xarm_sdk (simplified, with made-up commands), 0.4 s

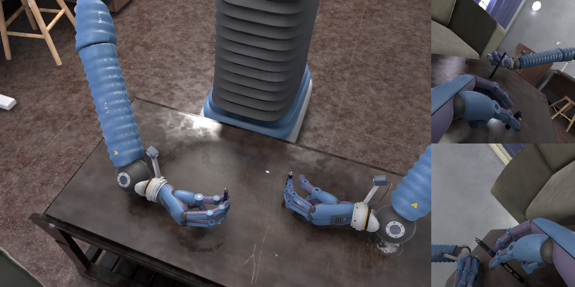R 796 122 79, -48 88 -4, 88 48 -3, 7, tips 14 31 144, 23 53 142, 6 53 142, -9 36 58. L 656 273 44, -60 -77 -22, -79 62 0, 25, tips 15 -21 144, 24 -61 142, 7 -61 142, -9 -32 71. Camera 1203 262 807, -59 -23 -77, -37 93 0
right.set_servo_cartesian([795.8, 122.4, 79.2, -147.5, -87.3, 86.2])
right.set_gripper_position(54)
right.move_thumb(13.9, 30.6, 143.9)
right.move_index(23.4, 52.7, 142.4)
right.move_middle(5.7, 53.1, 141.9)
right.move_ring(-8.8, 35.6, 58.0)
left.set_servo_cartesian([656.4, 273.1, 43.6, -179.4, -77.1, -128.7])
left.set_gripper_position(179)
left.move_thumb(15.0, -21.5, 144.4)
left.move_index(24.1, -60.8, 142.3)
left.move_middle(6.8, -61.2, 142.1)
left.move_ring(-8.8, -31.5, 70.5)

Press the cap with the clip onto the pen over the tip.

right.set_servo_cartesian([795.6, 122.4, 78.0, -147.4, -87.2, 86.2])
right.set_gripper_position(0)
right.move_thumb(15.0, 42.8, 143.3)
right.move_index(21.9, 45.5, 139.5)
right.move_middle(5.5, 47.1, 139.0)
right.move_ring(-8.8, 34.8, 58.3)
left.set_servo_cartesian([644.0, 255.7, 38.3, -179.5, -77.2, -128.6])
left.set_gripper_position(181)
left.move_thumb(14.9, -21.7, 144.4)
left.move_index(24.2, -61.6, 142.2)
left.move_middle(6.8, -61.2, 142.0)
left.move_ring(-8.8, -31.5, 70.6)
